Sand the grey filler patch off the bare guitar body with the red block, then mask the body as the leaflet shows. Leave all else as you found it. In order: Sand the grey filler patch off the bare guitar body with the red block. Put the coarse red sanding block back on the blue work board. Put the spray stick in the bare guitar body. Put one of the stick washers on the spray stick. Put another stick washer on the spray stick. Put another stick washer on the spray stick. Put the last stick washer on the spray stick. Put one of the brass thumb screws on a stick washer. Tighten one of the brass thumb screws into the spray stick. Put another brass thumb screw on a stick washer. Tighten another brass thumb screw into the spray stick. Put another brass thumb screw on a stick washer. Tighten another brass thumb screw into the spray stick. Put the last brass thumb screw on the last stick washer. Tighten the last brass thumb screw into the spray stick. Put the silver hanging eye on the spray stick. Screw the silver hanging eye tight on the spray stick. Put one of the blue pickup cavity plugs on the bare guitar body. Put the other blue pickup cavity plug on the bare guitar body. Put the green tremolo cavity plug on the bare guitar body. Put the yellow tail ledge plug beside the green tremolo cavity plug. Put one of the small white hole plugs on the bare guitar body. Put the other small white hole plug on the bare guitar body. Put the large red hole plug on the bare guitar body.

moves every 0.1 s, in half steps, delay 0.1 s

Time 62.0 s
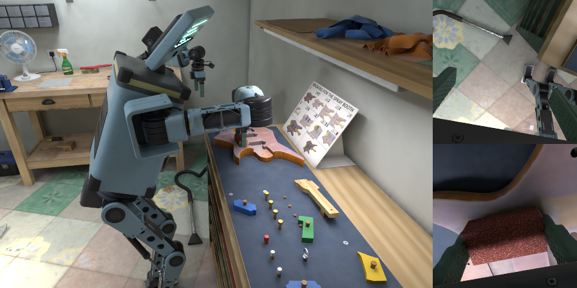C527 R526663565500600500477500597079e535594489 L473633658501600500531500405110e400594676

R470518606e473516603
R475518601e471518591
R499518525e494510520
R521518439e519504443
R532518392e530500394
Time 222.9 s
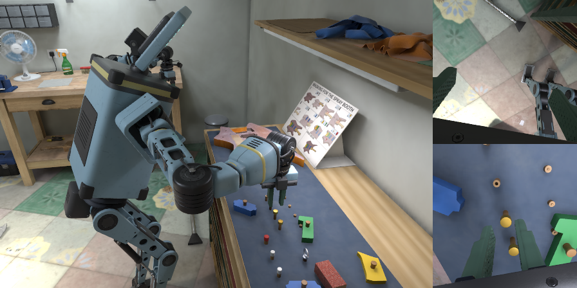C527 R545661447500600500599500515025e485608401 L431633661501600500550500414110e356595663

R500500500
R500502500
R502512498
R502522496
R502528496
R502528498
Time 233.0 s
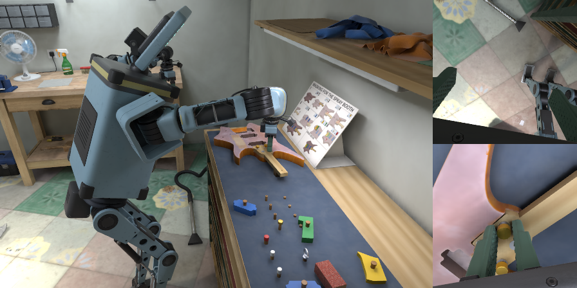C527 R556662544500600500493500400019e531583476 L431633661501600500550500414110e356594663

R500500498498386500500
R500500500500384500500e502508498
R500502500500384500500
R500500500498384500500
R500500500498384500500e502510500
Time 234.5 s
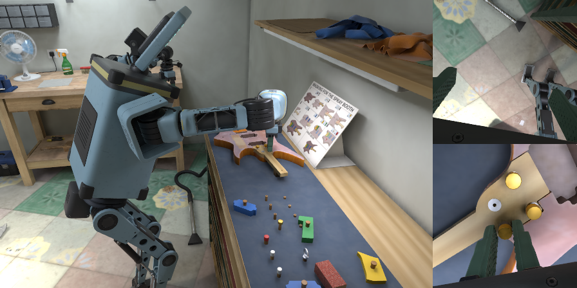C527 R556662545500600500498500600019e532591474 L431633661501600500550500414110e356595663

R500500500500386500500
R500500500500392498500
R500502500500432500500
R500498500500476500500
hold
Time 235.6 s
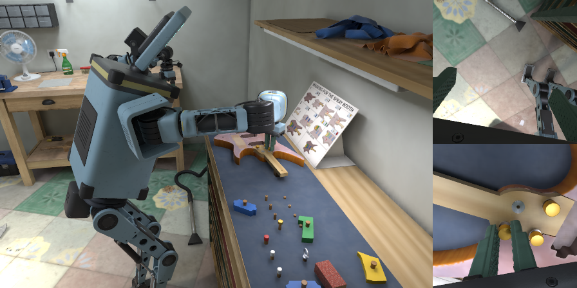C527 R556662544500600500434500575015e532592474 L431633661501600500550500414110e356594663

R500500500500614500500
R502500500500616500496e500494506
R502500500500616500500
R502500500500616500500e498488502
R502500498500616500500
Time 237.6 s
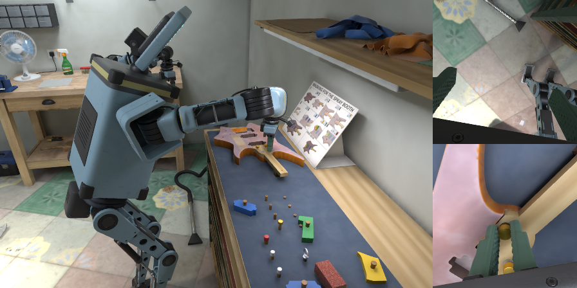C527 R557663544500600500469500405015e531583477 L431633661501600500550500414110e356594663

R498500500500614500500e496484506
R498500500500616500500
R498500500502608500500
R498500500502568500500e500492504
hold
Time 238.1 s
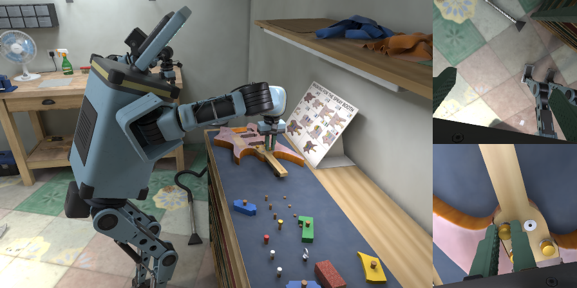C527 R556663544500600500401500486015e530580478 L431633661501600500550500414110e356594663

R500500502500504500500
hold
R500500502500492500510
R500500502500452500505
R500500502500408500500e502508494
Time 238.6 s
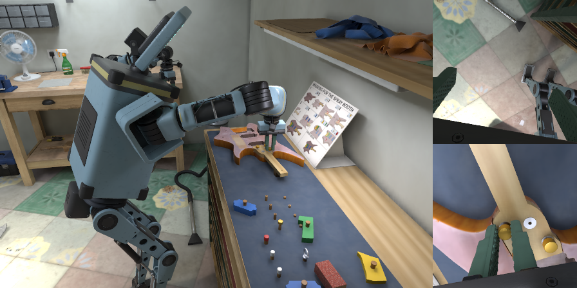C527 R556663545500600500401500485022e530579479 L431633660501600500550500414110e356595663

R500500498498388500500
R500500498498386500500
R500500500498384500500e504516496
R500500500500384500500
R500500500500384502500e502508498
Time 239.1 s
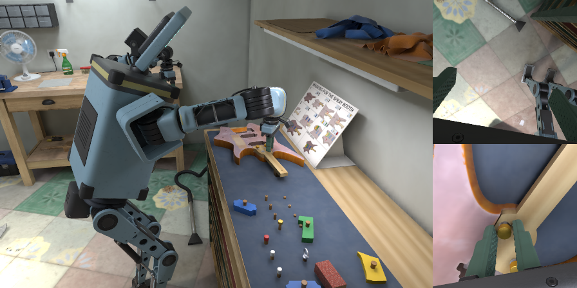C527 R556663545500600500463500407020e531583477 L431633660501600500550500414110e356595663

R500502498498384502500
R500500500498384500500
R500502500500386500500e502510496
R500500500500386500500
R500500500500384500500
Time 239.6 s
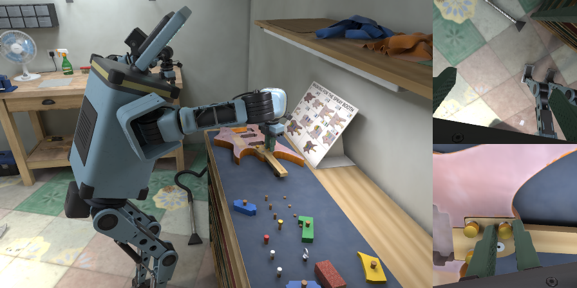C527 R556663545500600500564500423020e532586476 L431633661501600500550500414110e356595663

R500500500500384500500e502508498
R502500500498384500500
R500500500498384500500
R500498500500384500500e500504496
R500500500500384500500
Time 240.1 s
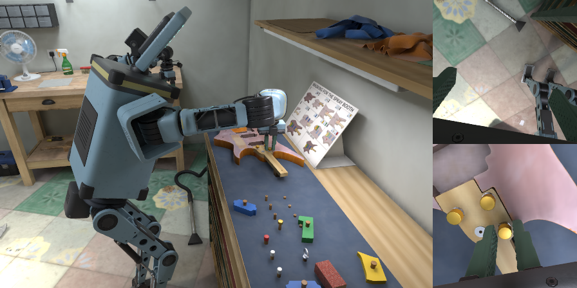C527 R556663545500600500600500509020e532589475 L431633661501600500550500414110e356595663

R500500502500384500500
R500504500498384500500e502510502
R500500500500384500500
R500498500500386500500e500504496
R500500498498386500500
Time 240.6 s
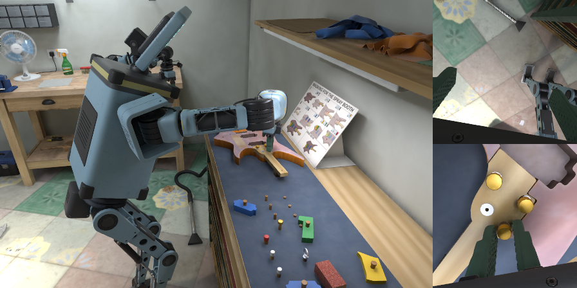C527 R556663545500600500529500596020e532591474 L431633661501600500550500414110e356595663

R500500500498384500500e500504500
R500502500500384500500
R500500500500384500500e500502496
R500500500500392500500
R500498502500432500500
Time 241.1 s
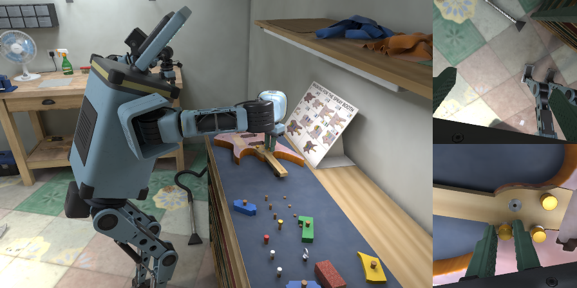C527 R556663544500600500430500571020e532592474 L431633661501600500550500414110e356595663

hold
R500500500500496500500
hold
hold
R500500498500548500492
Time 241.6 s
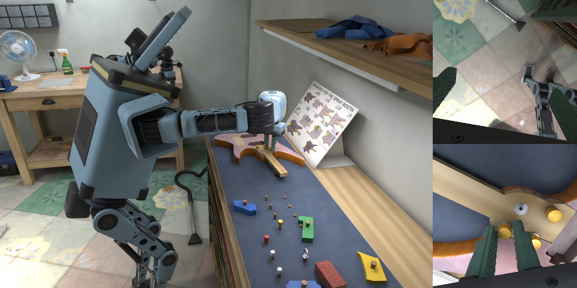C527 R556663545500600500417500555020e532593474 L431633661501600500550500414110e356595663

R500500498500596500500e500492504
R500500500500614500500
R500500500500616500500e498492500
R500500498500616500497
R500500498500616500497e500494504
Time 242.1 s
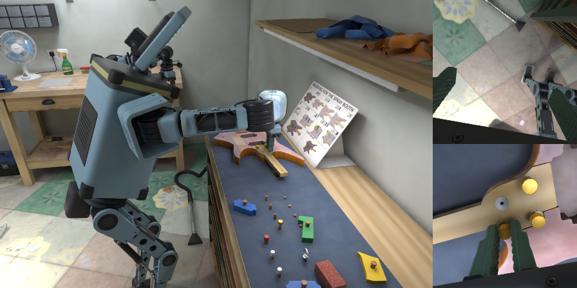C527 R556663545500600500490500599015e532592474 L431633661501600500551500414110e356594663

R500500498500616500500
R500500498500616500500e498488500
R500500498500616500500
R500500498500616500500
R500500498500616500500e498488500
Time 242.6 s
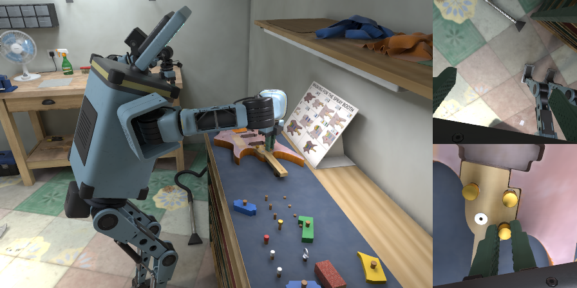C527 R556663545500600500583500556015e532590475 L431633661501600500550500414110e356594663

R500500498500616500500
R500500498500616500500
R500500498500616500500e498488502
R500500498500616500500
R500500498498616500500
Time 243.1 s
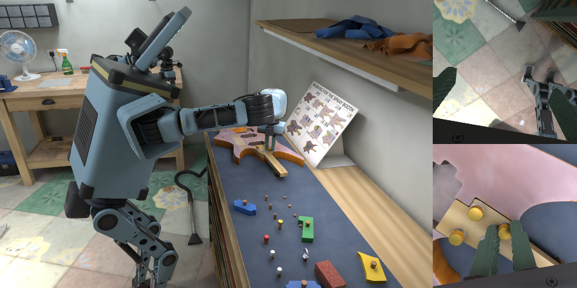C527 R556663545500600501588500453015e532587475 L431633661501600500550500414110e356595663

R500500498498616500500e498488508
R498500498500616500500
R498500498500616498500
R498500498500614500500e498488504
R500500498500614500500
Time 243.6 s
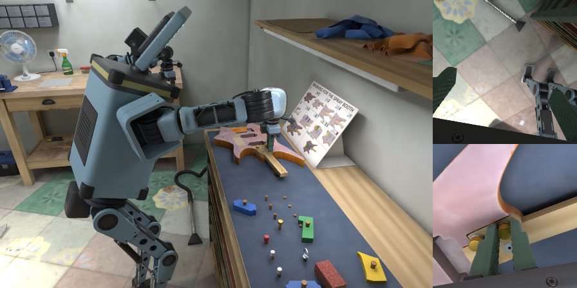C527 R557663545500600500501500400015e531585476 L431633661501600500550500414110e356595663

R500500498500616500500e496484504
R500500500500616500500
R500500500500616500500e496484506
R500500500500616498500
R500500500500608498500e496484506
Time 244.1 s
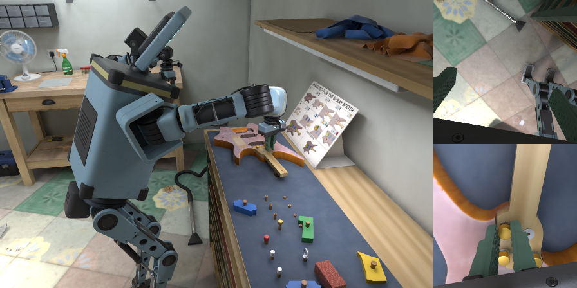C527 R556663544499600500418499443015e531581478 L431633660501600500550500414110e356595663

R500500500500568500500
hold
R500500500500504500500
hold
hold
R500500500500452500510
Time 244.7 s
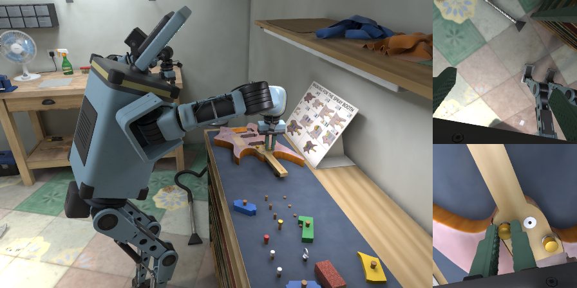C527 R556663544500600499400500491015e530579479 L431633661501600500550500414110e356594663

R500500500500404500504e502510490
R500500500500386500500
R500500500500384500500e502510492
R500500500500384500500
R500500498500384500500
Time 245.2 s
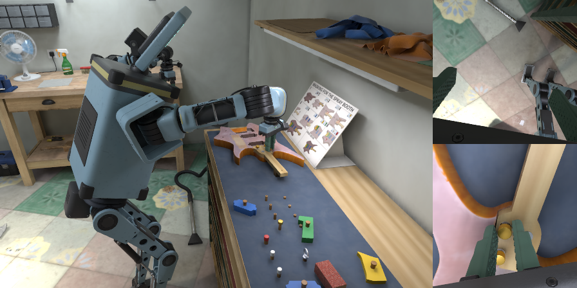C527 R556663544500600500435500424019e531582477 L431633661501600500550500414110e356595663

R500500500500384500500e502510494
R500500500500384500500
R500500500498386500500
R500502500498386500500e502510500
R500500500500384500500
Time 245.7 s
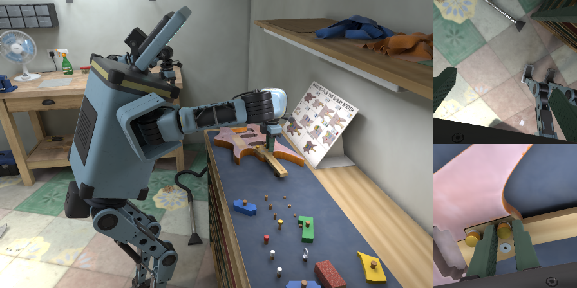C527 R556663544500600500526500404019e532586476 L431633661501600500550500414110e356594663

R500500500500384500500e502508498
R500500500498384500500
R500498500498384500500e500504498
R500498500500384500500
R500502500500384500500
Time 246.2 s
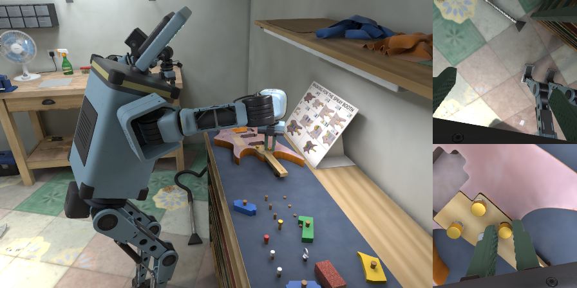C527 R556663544500600500597500477019e532588475 L431633661501600500550500414110e356595663

R500504500498386500500e500506498
R500500500500386500500
R500498500500384500500
R500500500500384500500e500506496
R500500500500384500500
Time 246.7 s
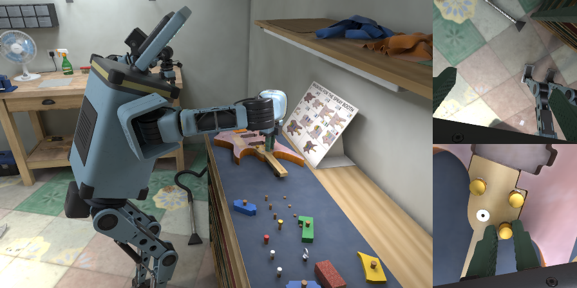C527 R556663544500600500567500575019e532591474 L431633661501600500550500414110e356595663

R500500500500384498500e502504502
R500502500498384498500
R500500500500384500500e500502498
R500498500500384500500
R502500500500392500500
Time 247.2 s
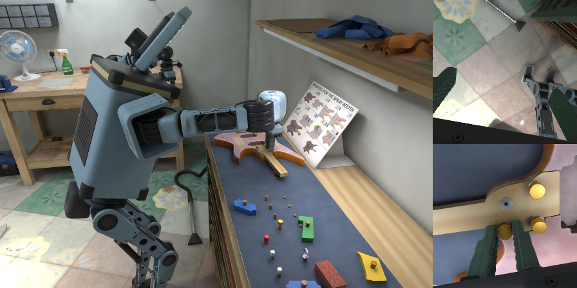C527 R556663544500600500455500590019e532592474 L431633661501600500550500414110e356595663

R500502500500432500500
R500500500500476500500
hold
hold
R500500500500546500481e500492504
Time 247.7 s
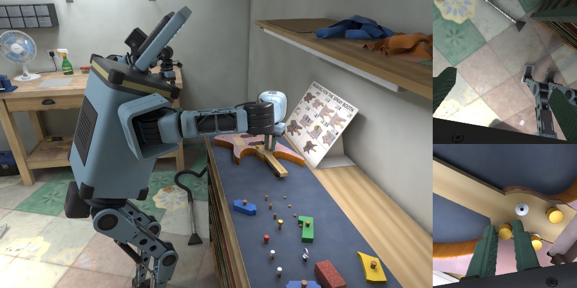C527 R556663544500600500417500556019e532593473 L431633661501600500550500414110e356595663

R500500500500590500500
R500500500500608500500
R500500500500608500500e498490502
R502500500500608500500
R502500500500608500500
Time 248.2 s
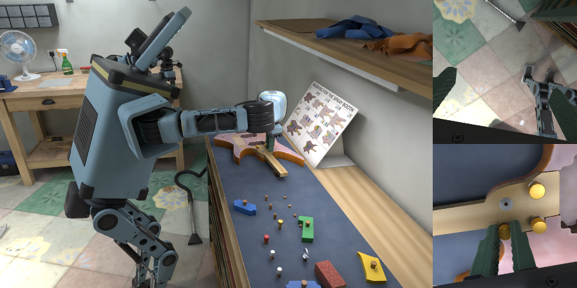C527 R556663544500600500475500597015e532592474 L431633661501600500551500414110e356595663

R502498498500608500500e500494502
R502498498500608500500
R502498498500610500500e498490498
R502498498500610498500
R500498498500608498500e498488500
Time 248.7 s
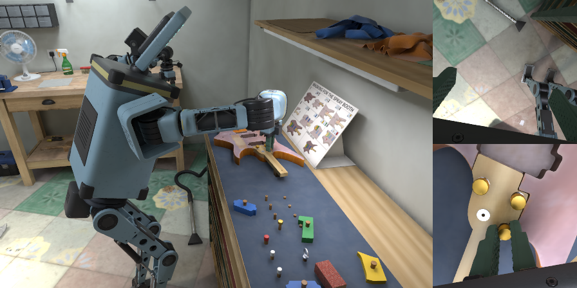C527 R556663545500600500569500573015e532590475 L431633661501600500550500414110e356595663

R500498498500608498500
R500498498500608500500
R500498496500608500500e498488500
R500498496500608500500
R500498496500610500500
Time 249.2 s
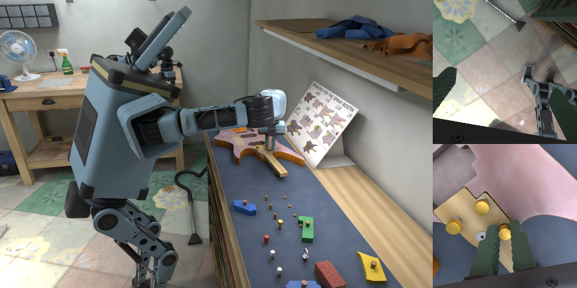C527 R556663545500600500598500481015e532588475 L431633661501600500550500414110e356595663

R498498498500610500500e498490502
R498498498500608500500
R498498498500608500500e498486506
R498498498500606500500
R500498498500592500500
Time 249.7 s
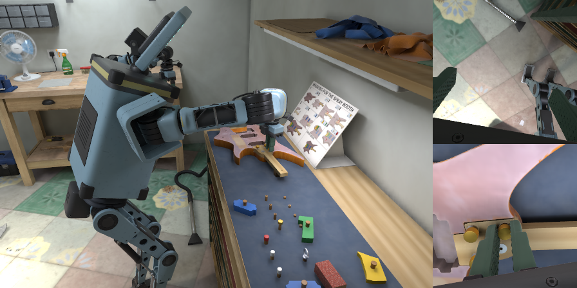C527 R556663544500600500536500407015e531586476 L431633661501600500550500414110e356595663

R502498500500576500500e496486502
R502498498500556498500
R500498498500540498500
R500498498500526500500
R500498498500516500500
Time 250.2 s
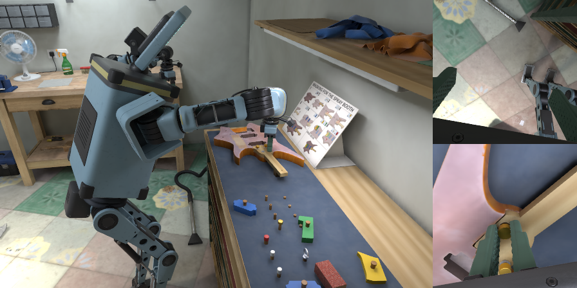C527 R556663544500600500474500403015e531583477 L431633661501600500550500414110e356594663

R500498498500508500500
hold
hold
R500498498500500500510
R500498498500500500507
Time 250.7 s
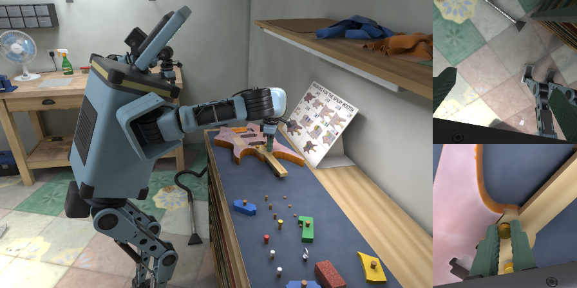C527 R556663545500600500467500406015e531583477 L431633661501600500550500414110e356594663

hold
hold
R500502502
hold
hold
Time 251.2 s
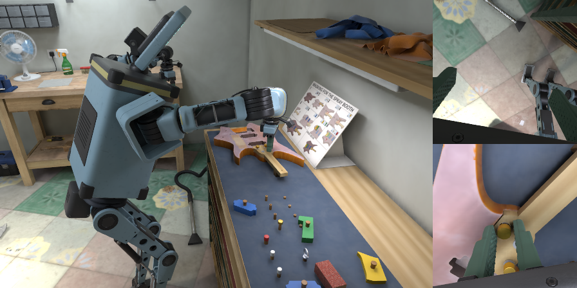C527 R556663544500600500466500406022e531583477 L431633661501600500550500414110e356594663

hold
R498480492500500500503
R498462482500496500500
R497462456500480500500
R495478430498460500500
R495490408498448500500e487494414 Le500502500
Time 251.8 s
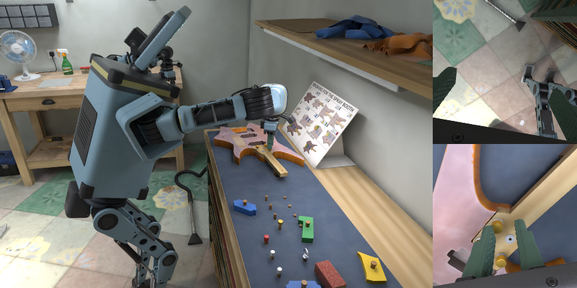C527 R556658542500600500469500405025e530581471 L431633661501600500550500414110e356594663

R493496398498442500500e481500404
R492498392500440500500e475512398
R492498390498440502500e469516400
R492500388498442502500e461520399
R494498390498442500500
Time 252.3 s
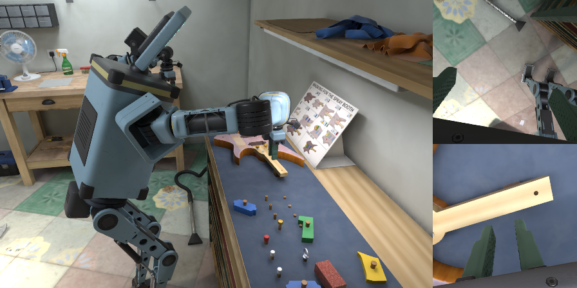C527 R553656513500600500525500403025e525583445 L431633660501600500550500414110e356595663

R492502390498440500500
R492500392498440502500e447548411
R492500390498440502500e439550417
R490500388498442500500
R492498390498442500500
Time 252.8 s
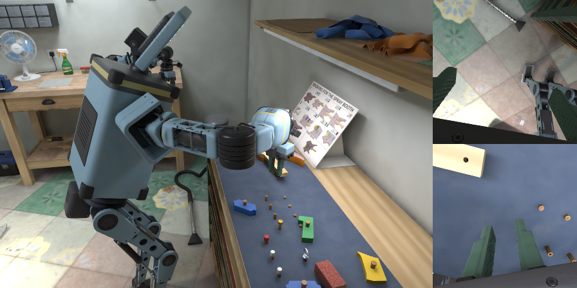C527 R551656483500600500572500431025e510593419 L431633661501600500550500414110e356595663

R490500390498440502500
R492500390498440502500
R492500392498440500500
R491502398498438500500e436544467
R491506408498440500500
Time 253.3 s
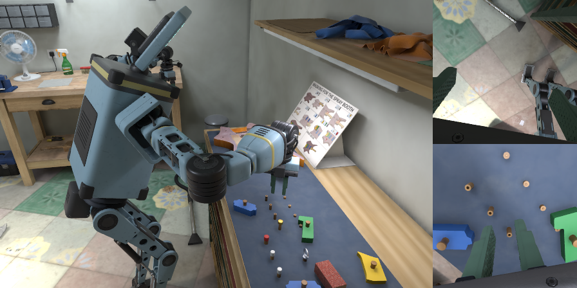C527 R548656454500600500598500479025e491605404 L431633661501600500550500414110e356595663

R493510426500454502500
R495516444498472502500
R498520466498486500500
R500520482
R500512492
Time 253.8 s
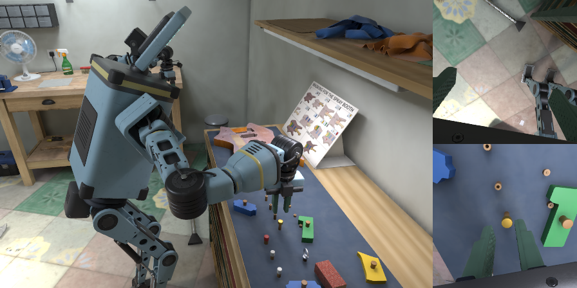C527 R546658436500600500599500514025e480611399 L431633660501600500550500414110e356595663

hold
hold
hold
R502510500
R504522500
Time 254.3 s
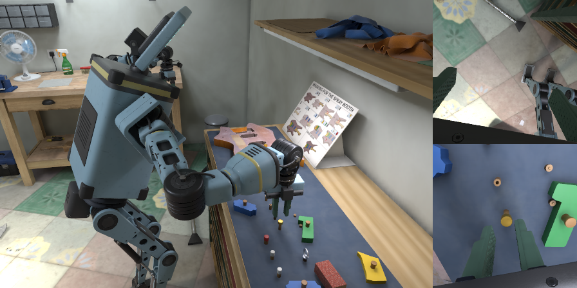C527 R547661435500600499599500515025e480611399 L431633661501600500550500414110e356595663

R504530500
R502530500
R502522500e498508500
R500516500
hold
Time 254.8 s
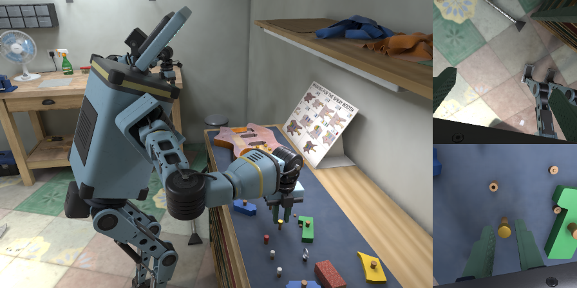C527 R547667435500600499599500515025e480612399 L431633661501600500550500414110e356595663

hold
hold
R500500500502500500475
hold
hold
